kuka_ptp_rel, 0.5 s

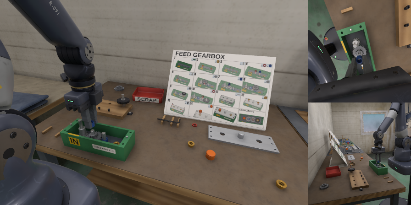R joints -7 16 125 0 39 96, 320 31 92, 0 0 -100, 100 1 0, 19. Torso joints 542. Base. Camera -19 -273 394, 85 24 -48, 28 -96 2

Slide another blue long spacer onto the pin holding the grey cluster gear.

PTP_REL {A1 -0.50, A2 3.40, A3 0.72, A4 -0.01, A5 -4.12, A6 0.51}
GRIP(1.4)
